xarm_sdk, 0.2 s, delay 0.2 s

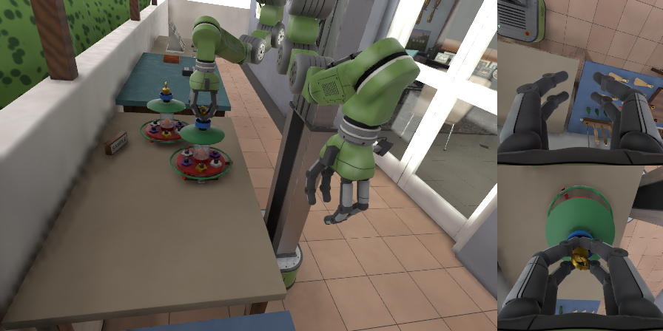R 344 132 233, 0 1 -100, -100 -8 0, 0, tips 19 -6 146, 18 5 145, -18 5 146, -18 -5 145. L 135 655 283, 0 0 -100, -21 98 0, 36, tips 18 26 147, 18 -26 147, -18 -26 147, -18 26 147. Base. Camera 404 1004 611, -23 -81 -54, -97 19 13
right.set_servo_cartesian([343.7, 132.2, 232.7, 179.9, 0.3, -85.3])
right.set_gripper_position(0)
right.move_thumb(18.8, -5.9, 145.9)
right.move_index(18.4, 5.2, 145.2)
right.move_middle(-18.4, 5.4, 146.3)
right.move_ring(-18.4, -5.5, 145.3)
left.set_servo_cartesian([134.7, 654.9, 283.4, -180.0, 0.2, -168.1])
left.set_gripper_position(244)
left.move_thumb(18.4, 26.2, 146.8)
left.move_index(18.4, -26.0, 147.1)
left.move_middle(-18.4, -26.4, 146.6)
left.move_ring(-18.4, 26.1, 146.9)
base.move(0.0, 0.0, 0.0)

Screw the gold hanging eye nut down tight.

right.set_servo_cartesian([343.8, 132.2, 233.3, 179.9, 0.2, -136.0])
right.move_thumb(18.8, 5.8, 140.0)
right.move_index(18.4, -11.4, 136.3)
right.move_middle(-18.4, -14.3, 135.4)
right.move_ring(-18.4, 11.2, 136.6)
left.set_servo_cartesian([134.5, 654.9, 283.4, -180.0, 0.3, -168.1])
left.move_thumb(18.4, 26.1, 146.9)
left.move_index(18.4, -26.5, 147.1)
left.move_middle(-18.4, -26.5, 146.5)
left.move_ring(-18.4, 25.8, 146.8)
base.move(-0.2, 0.0, 0.0)
